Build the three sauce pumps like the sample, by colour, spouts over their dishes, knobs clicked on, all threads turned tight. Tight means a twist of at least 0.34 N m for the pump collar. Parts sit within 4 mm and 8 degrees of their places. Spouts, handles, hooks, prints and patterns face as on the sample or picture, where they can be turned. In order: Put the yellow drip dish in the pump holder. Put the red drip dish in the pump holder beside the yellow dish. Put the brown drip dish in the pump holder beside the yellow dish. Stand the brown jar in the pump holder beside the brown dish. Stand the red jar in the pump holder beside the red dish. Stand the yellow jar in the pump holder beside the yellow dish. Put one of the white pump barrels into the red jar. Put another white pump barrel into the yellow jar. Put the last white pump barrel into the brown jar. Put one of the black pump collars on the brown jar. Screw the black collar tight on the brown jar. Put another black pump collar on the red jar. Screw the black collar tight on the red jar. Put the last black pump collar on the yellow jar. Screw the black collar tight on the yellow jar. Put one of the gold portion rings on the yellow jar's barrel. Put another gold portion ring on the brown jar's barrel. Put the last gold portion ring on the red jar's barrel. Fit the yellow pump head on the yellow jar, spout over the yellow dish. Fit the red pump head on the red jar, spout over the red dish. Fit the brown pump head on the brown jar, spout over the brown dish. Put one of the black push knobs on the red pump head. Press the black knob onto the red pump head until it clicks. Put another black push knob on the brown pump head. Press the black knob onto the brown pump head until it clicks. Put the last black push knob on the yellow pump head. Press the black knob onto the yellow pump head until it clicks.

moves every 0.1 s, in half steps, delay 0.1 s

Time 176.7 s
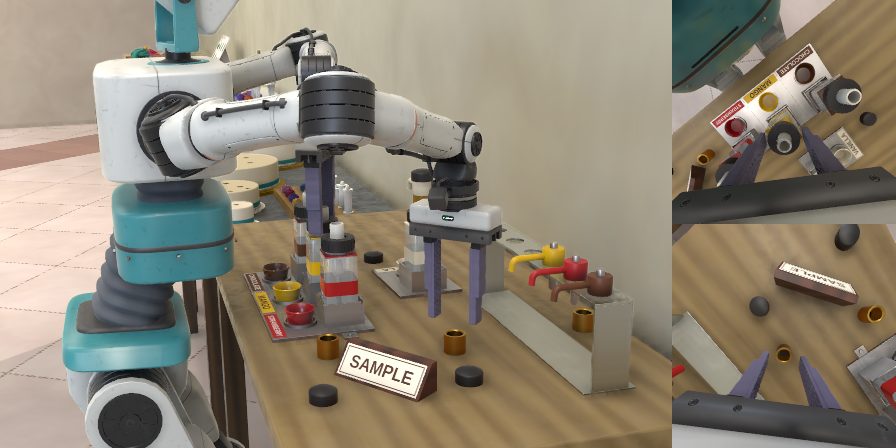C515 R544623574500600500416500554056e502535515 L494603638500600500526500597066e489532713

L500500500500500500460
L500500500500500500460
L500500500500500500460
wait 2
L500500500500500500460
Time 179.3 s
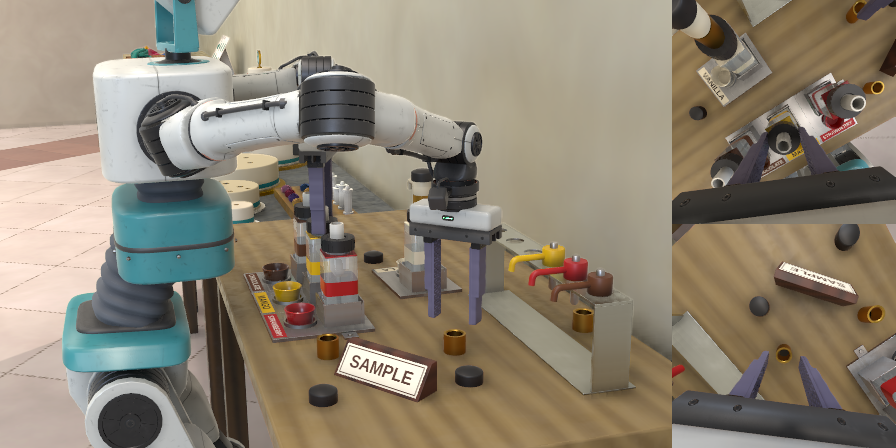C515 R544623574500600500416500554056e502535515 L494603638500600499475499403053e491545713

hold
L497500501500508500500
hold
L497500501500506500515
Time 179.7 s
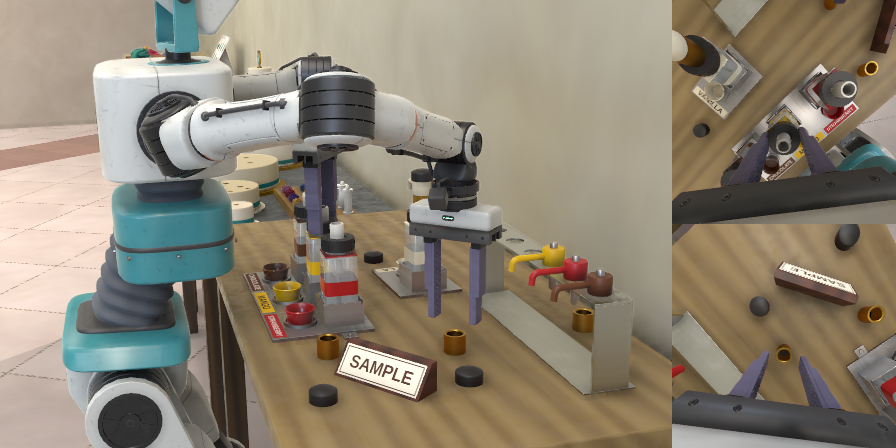C515 R544623574500600500416500554056e502535515 L494603638500600500462500408054e491546712

hold
hold
hold
hold
hold
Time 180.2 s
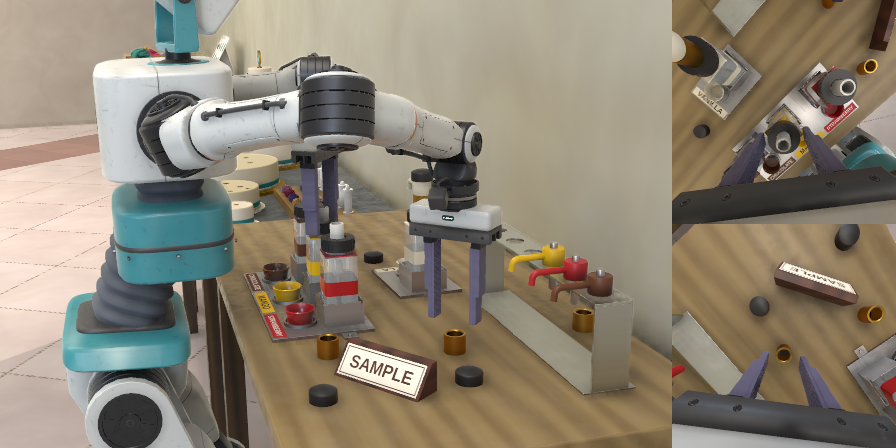C515 R544623574500600500416500554056e502535515 L494603638500600500460500408069e491546712

hold
hold
R500526500 L500474500
R500552500 L502444504
R500556500 L511424521500494500500e485438517
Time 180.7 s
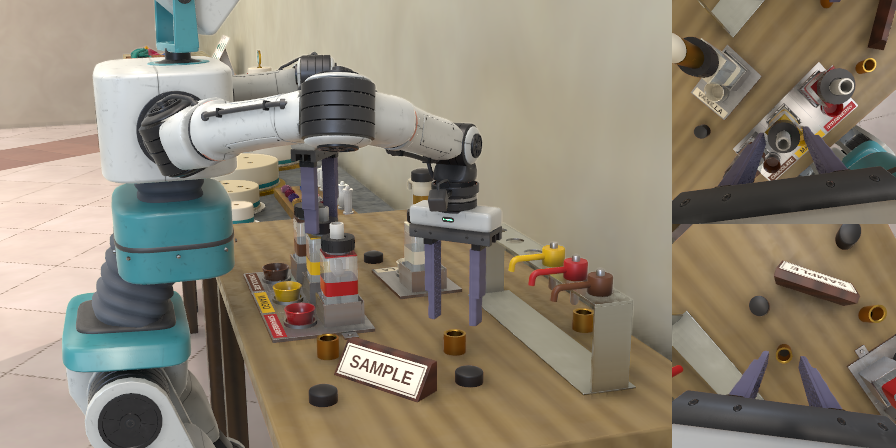C515 R544625574500600500416500554056e502536515 L494601638500600500459500409069e491545712

R500546500501500498460e506528501 L522420546500484500500e470426538
R500526500501500498460 L535450579500474500500e461462563
R500508500500500500460 L544490603500468500500e455502580
R502500501500500500460 L541518615499464502500e447520585
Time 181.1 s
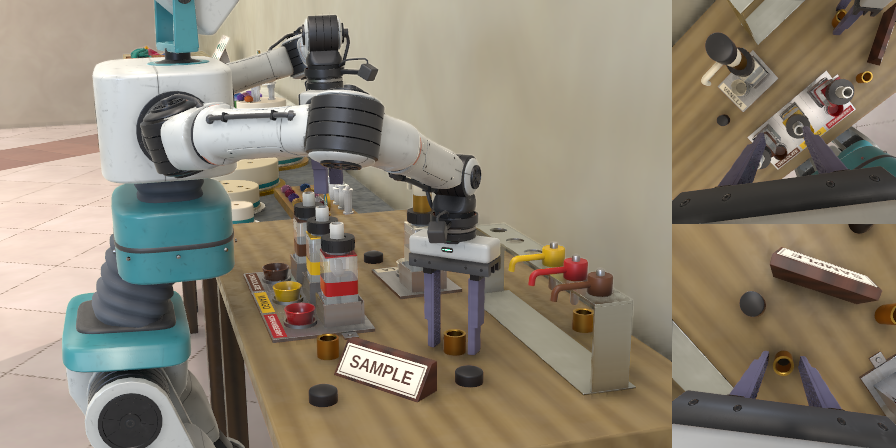C515 R544635574500600500416500554045e504541516 L499586648501600500470500405069e485533721

R500500500500500500490 L533532617502462501500
R498500499500500500490 L514536618503462499500
R500500500500500500490 L497536619503464499500
L479536618500464500500
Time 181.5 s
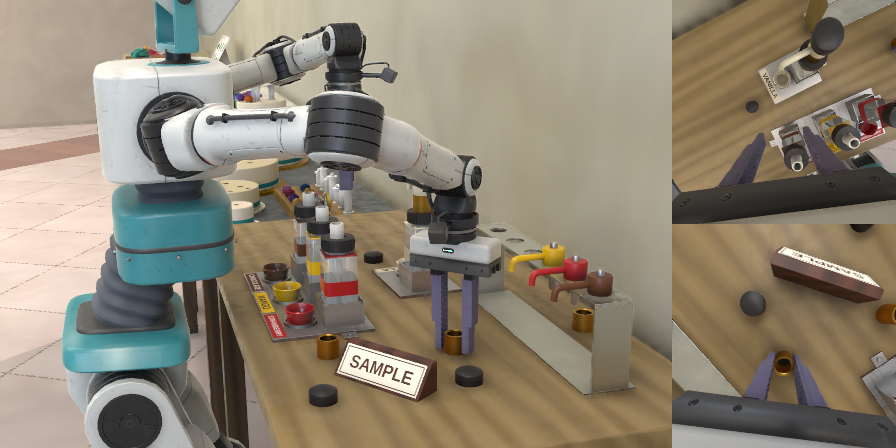C515 R544635574500600500416500554033e504541516 L506592674500600500498500400069e472539740

L466536612500464500500e398522570
L460540602502468501500e403518554
L464544588502472501500
L474544559502482501500
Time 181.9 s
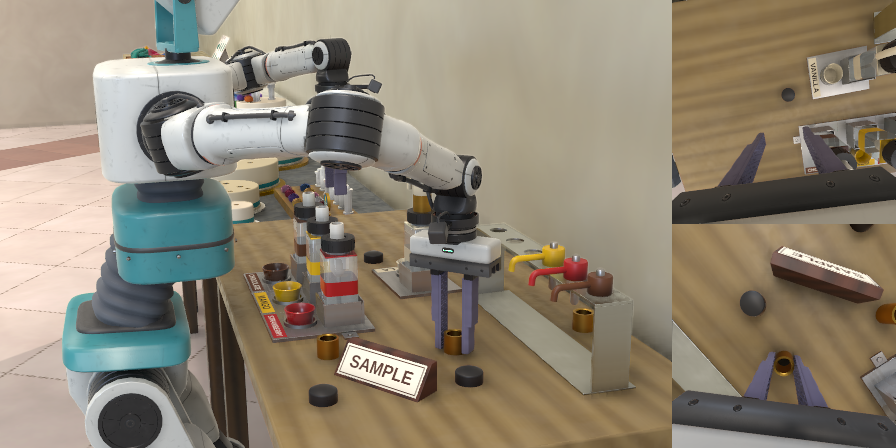C515 R544635574500600500416500554033e504541516 L498602701500600499528499404069e446546758

L487538530503490499500
L496522511
hold
hold
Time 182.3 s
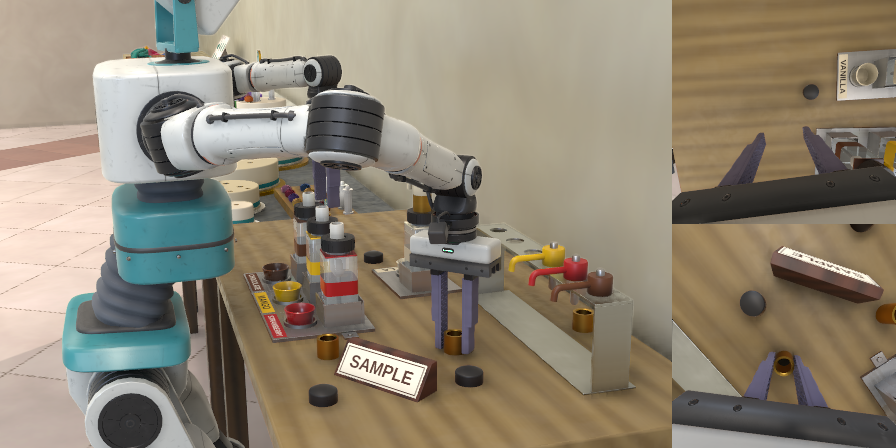C515 R544635574500600500416500554033e504541516 L496608707500600500534500406069e441548759

hold
hold
R498478508
R493454519
R486436543 L500500500
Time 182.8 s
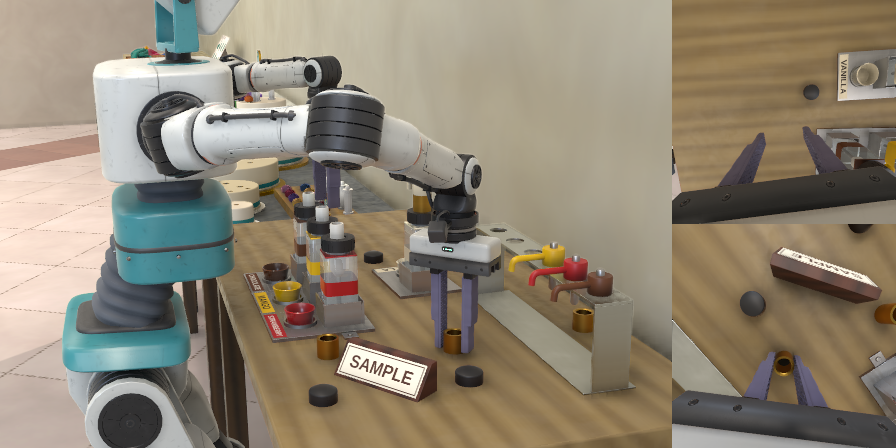C515 R544633574500600500416500554033e504540516 L496608707500600500534500406069e441548759

R477430570
R471432588
R469438596
R462442599e530458567
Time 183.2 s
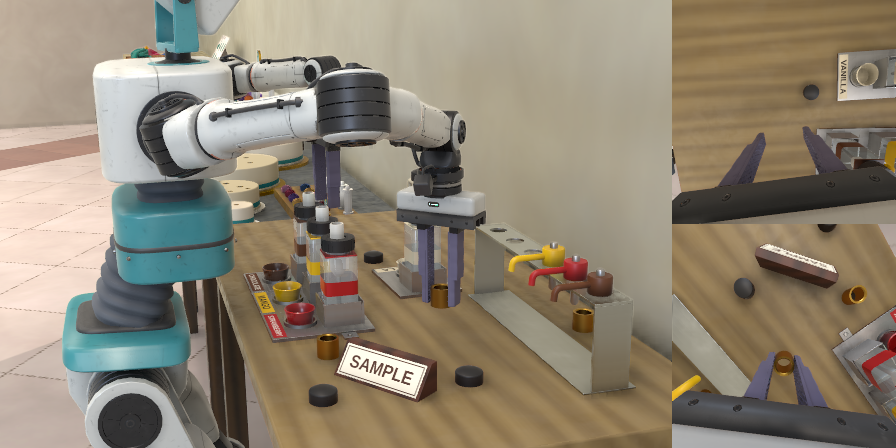C515 R539619588500600500416500554033e507534523 L496608707500600500534500406069e442548759

R456442597e525456568
R446442591e518460567
R438444584e512460565
R431444578e505458561
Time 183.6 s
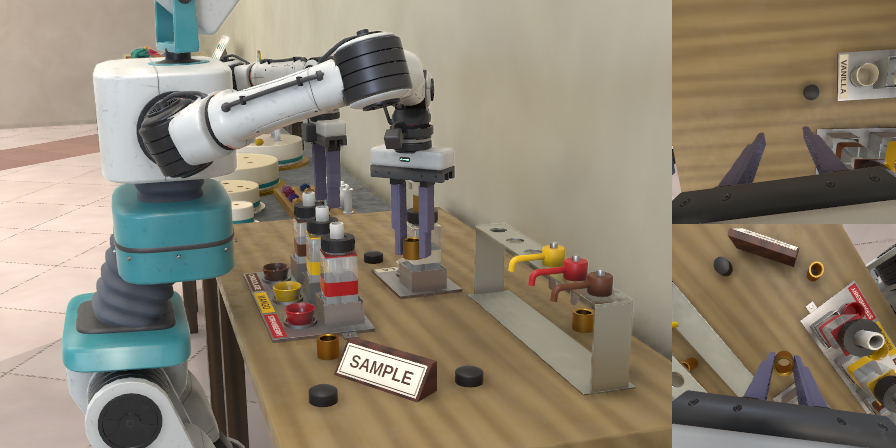C515 R529606610500600500416501554033e513525538 L496608707500600501534500406069e442548759

R422444572e501458561
R416444564e496458558
R411446559e490456557
R412456555
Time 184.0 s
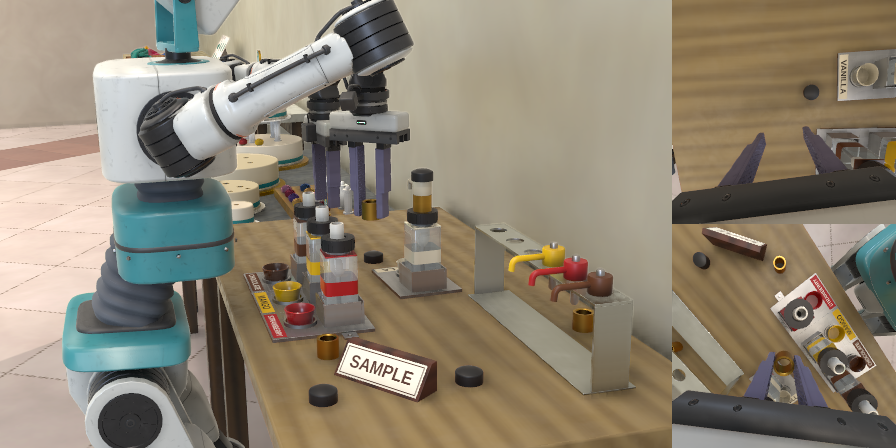C515 R513593626501600500416501554033e514515552 L496608707500600500534500406069e442548759

R420468548
R442490535
R466510522
R485512510
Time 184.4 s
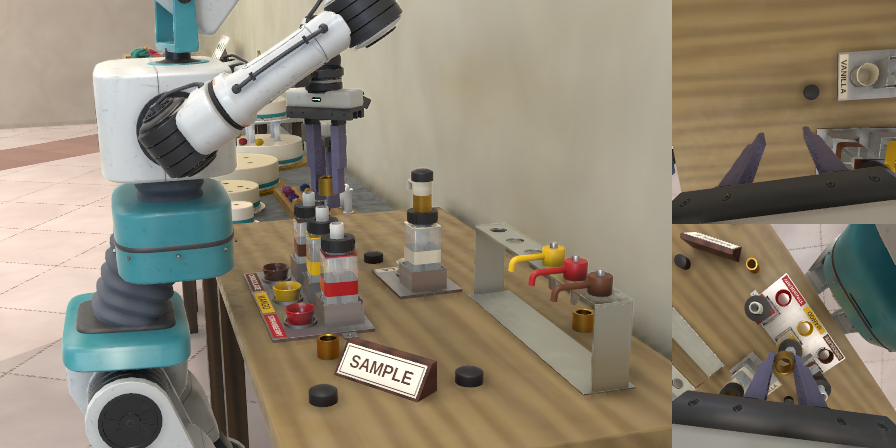C515 R496586637501600499416501554033e511508564 L496608708500600500534500406069e442548759

hold
hold
hold
R500514500
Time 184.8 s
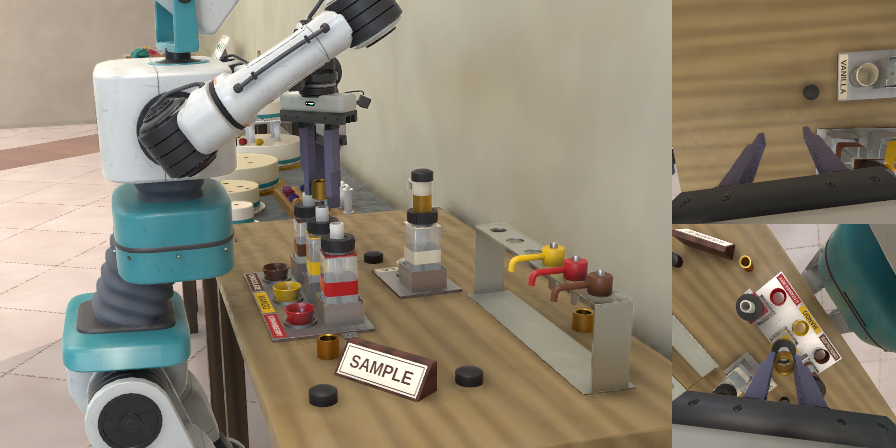C515 R494588638500600500416500554033e512508566 L496608707500600500534500406069e442548759

R500528500
R500532500
R500530500
R500528500
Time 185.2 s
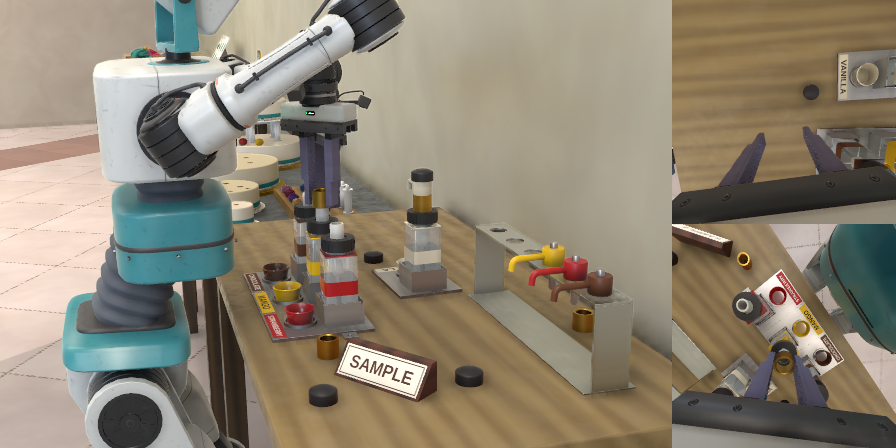C515 R494593638500600500416500554033e513510567 L496608707500600500534500406069e441548759

R500526500
R500516500
hold
hold
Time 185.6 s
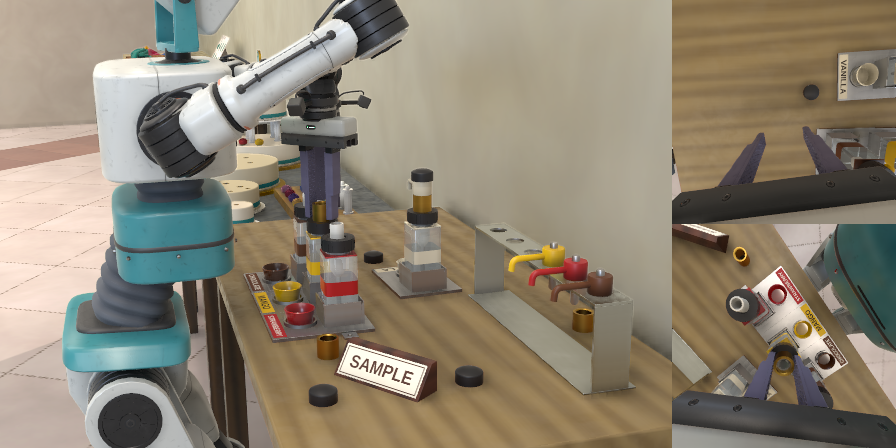C515 R494598638500600500416500554033e514512568 L496608707500600500534500406069e441548759

R500502500500498500515
hold
hold
hold
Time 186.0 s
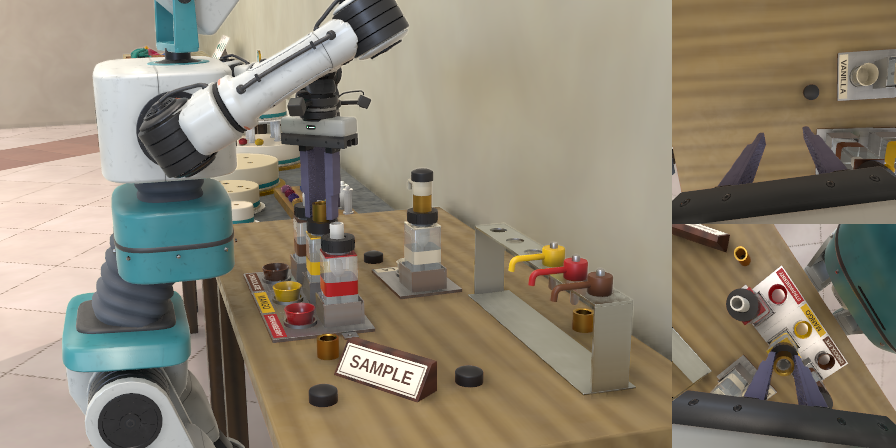C515 R494598638500600500415500553033e514512568 L496608707500600500534500406069e441548759

hold
hold
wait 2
R500474500
R505450499500498500508
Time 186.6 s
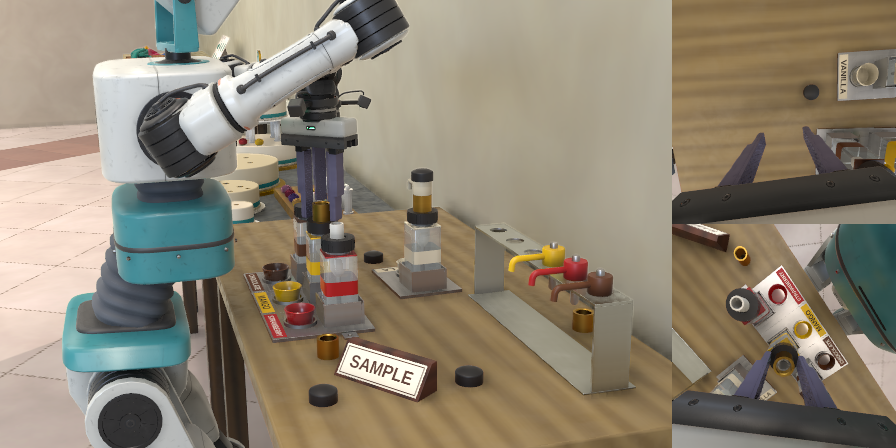C515 R494598638500600500415500553048e514512568 L496608707500600500534500406069e441548759

R533442487499480502500 L500500500
R563446472497460501500
R588462462496444502500e507518453
R605478456495432501500
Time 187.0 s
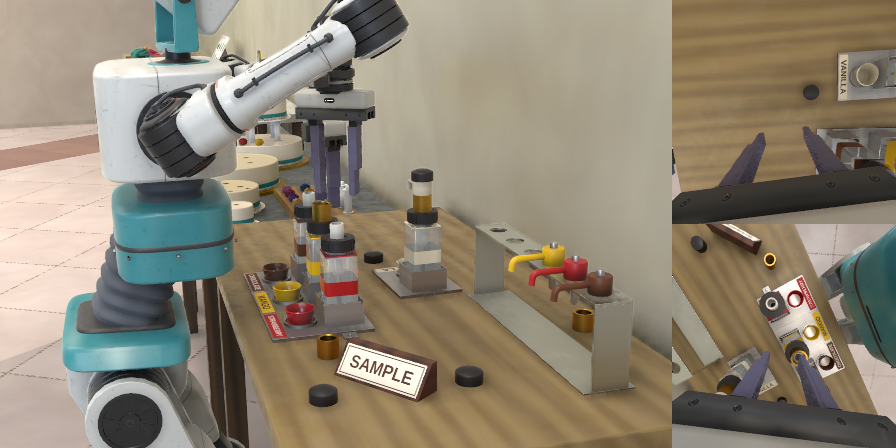C515 R503585634500600499406500534056e513511562 L496608707500600500534500406069e441548759

R612490452494428499500
R613494451494426499500
R613496451494426499500
R614498454493426496500
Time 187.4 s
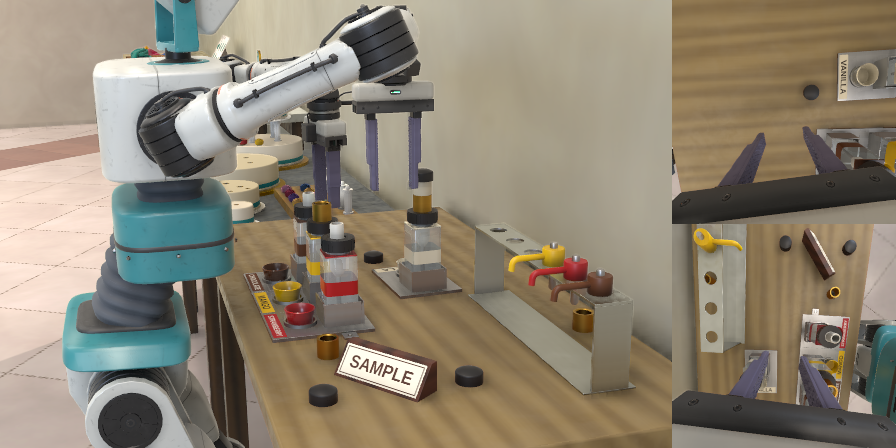C515 R528583623500600495402499480056e516519553 L496608707501600500534500406069e441548759

R614500454494426494500
R614502454496426495500e503516488
R615504455496426495500e502514492
R615508455495426492500e505518496
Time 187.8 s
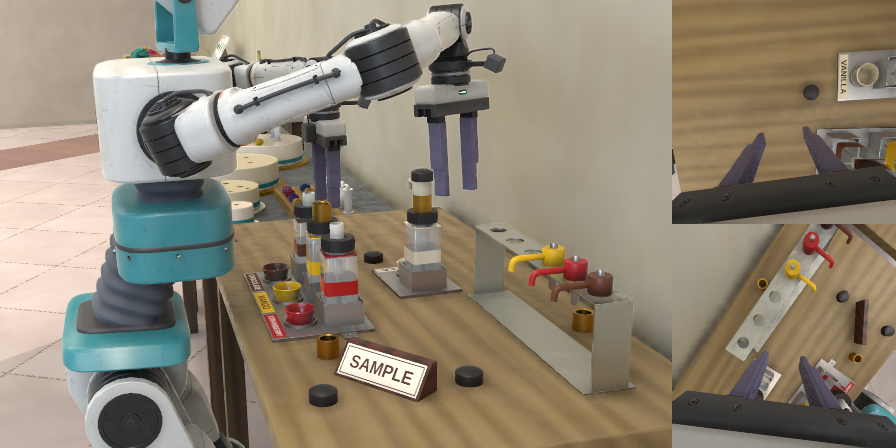C515 R553583612505600494428499430056e517524549 L496608707500600500534500406069e441548759

R614518454496428491500e506522494
R613528455498428492500
R609540458498430492500
R601554462498434492500
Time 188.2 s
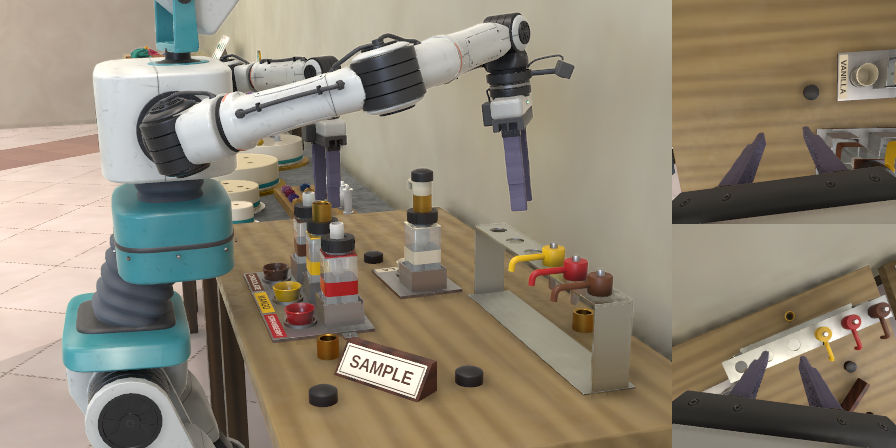C515 R580589600513599498482500402056e519531549 L496608707501600500534500406069e441548759

R589574467500444493500
R575590475501454494500
R555598482499466495500
R534596490499478495500
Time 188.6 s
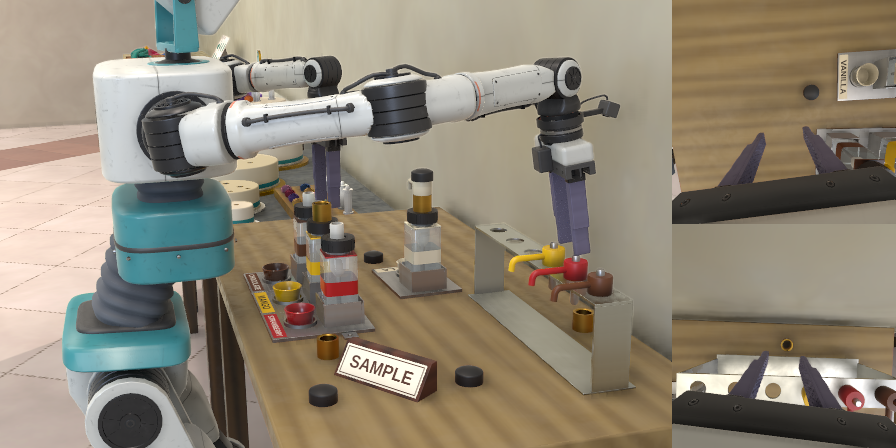C515 R595605594515599503514501401056e521539551 L496608707501600500534500406069e441548759

R517576499500488496500
R507552500
R503526502
R501508503
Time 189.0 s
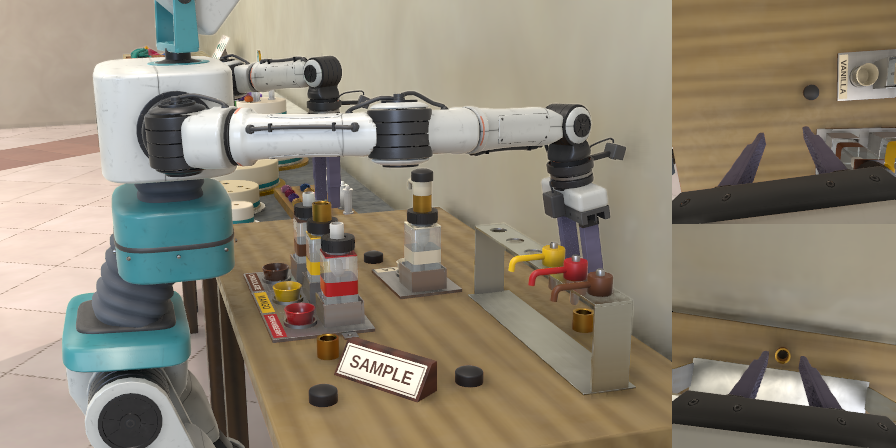C515 R598620593516599504522500403056e522548553 L496608707500600500534500406069e442548759

hold
hold
R500524500
R498550499
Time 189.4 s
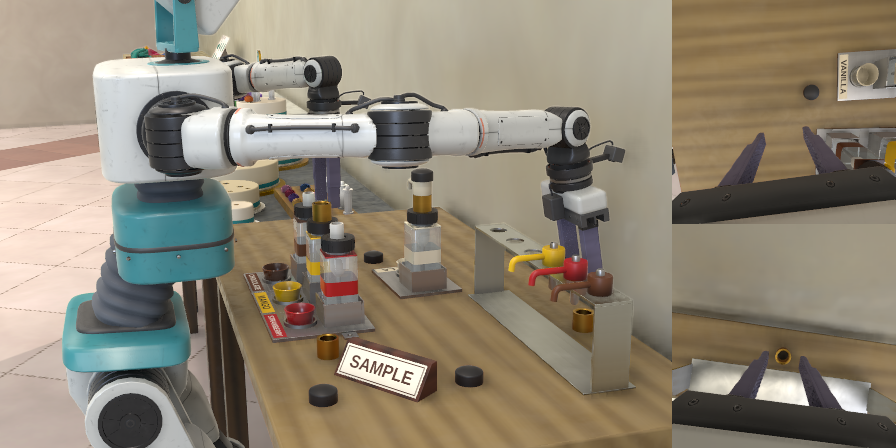C515 R599621593517598504522500402056e522548553 L496608707500600500534500406069e442548759

R498556499
R500546500
R499526502
R502508501
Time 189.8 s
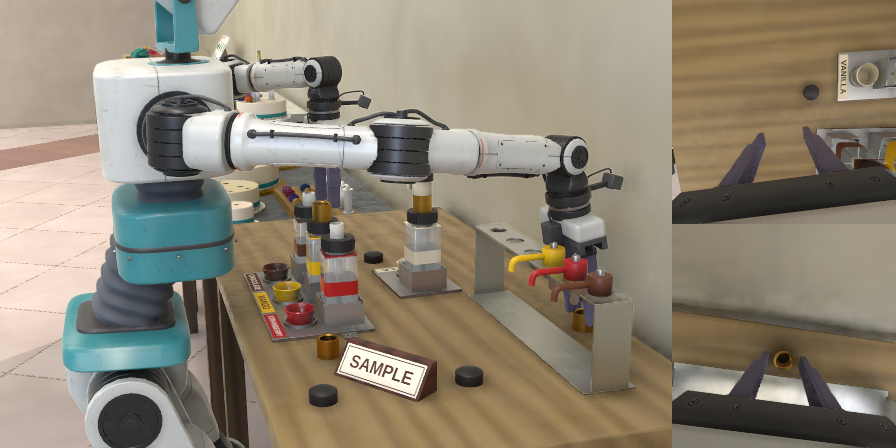C515 R598632593517599504522500402056e522554553 L496608707500600500534500406069e442548759

R500500500
R500500500500500500460
R500500500500500500460
R500500500500500500460
R500500500500500500460
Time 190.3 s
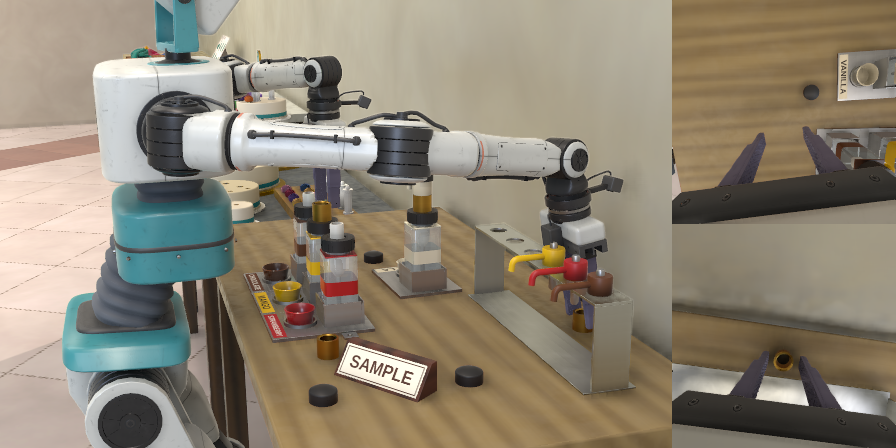C515 R598632593517598504522500402045e522554553 L496608707500600500534500406069e442548759

R500500500500500500490
R500500500500500500490
R500500500500500500490
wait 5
R500474500
R499444502
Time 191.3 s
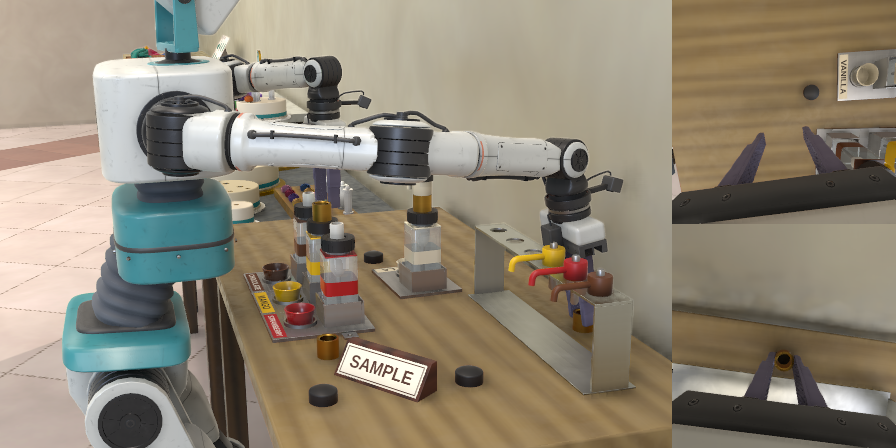C515 R598632593517599504522500402033e522553553 L496608707500600500534500406069e442548759

R495412504
R489394503500498500500
R481382505500496500500
R472382511500496500500
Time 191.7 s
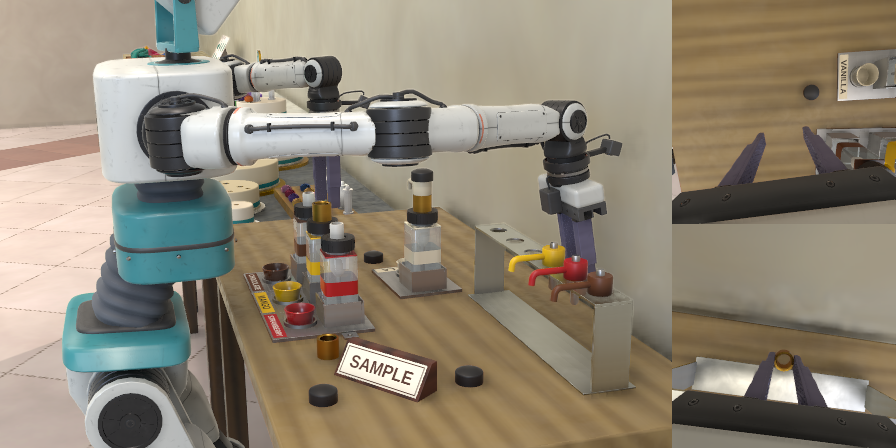C515 R597614593517598504523500403033e522546551 L496608707500600500534500406069e442548759

R458386517499494502500e488440486
R443394522501490503500e483442481
R425410528502486501500
R410430535500484500500
